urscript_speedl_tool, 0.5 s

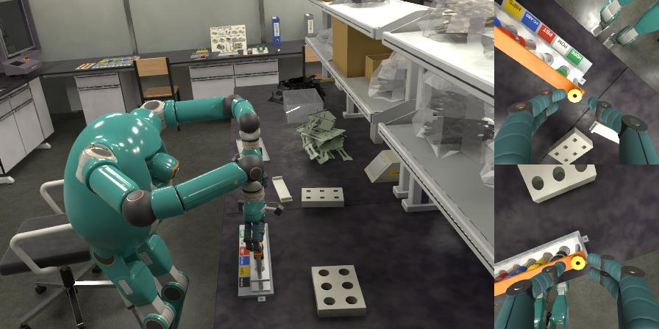R -29 717 1029, 0 100 1, -31 1 -95, 31, tips 0 -25 146, 12 24 147, -12 23 147. L -34 714 1384, 0 100 0, -57 0 82, 38, tips 0 25 146, 12 -24 147, -12 -35 149. Base. Camera 1702, -3 42 91, 100 8 0

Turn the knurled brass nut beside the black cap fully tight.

speedl(in_tool([0.005, -0.001, -0.171, 0.00, 0.00, -0.01]), a=5) # right
rq_move(192) # right
set_thumb([0.000, 0.000, 0.000]) # right
set_index([0.000, 0.000, 0.000]) # right
set_middle([0.000, 0.000, 0.000]) # right
speedl(in_tool([-0.002, 0.001, -0.175, 0.01, -0.01, -0.26]), a=5) # left
rq_move(192) # left
set_thumb([0.000, 0.000, 0.000]) # left
set_index([0.000, 0.000, 0.000]) # left
set_middle([0.000, 0.039, -0.004]) # left
set_base([0.000, 0.000, 0.000])
